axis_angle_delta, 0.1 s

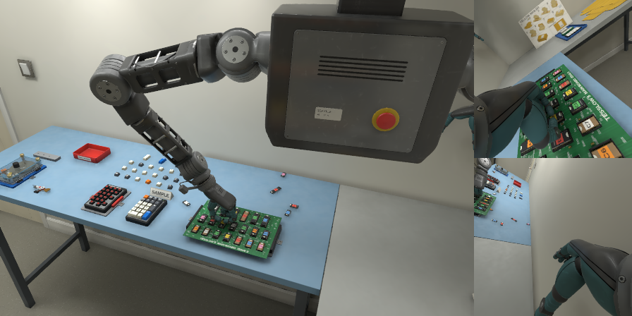R 353 -382 308, 1 -1 -100, 64 77 0, 96, tips 15 -12 123, 21 106 124, 4 106 125, -13 107 122. L 109 312 29, 0 0 -100, 8 100 0, 0, tips 18 -35 106, 19 -56 108, 7 -44 74, -10 -40 66. Base. Camera -721 81 803, 83 19 -52, 23 -97 1

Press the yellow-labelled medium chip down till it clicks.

right position: 0.0 0.0 0.0
left position: 0.0 0.0 -0.8; thumb: 0.0 -0.2 0.0; index: 0.0 0.1 0.0; middle: 0.0 0.0 0.0; ring: 0.0 0.0 0.0
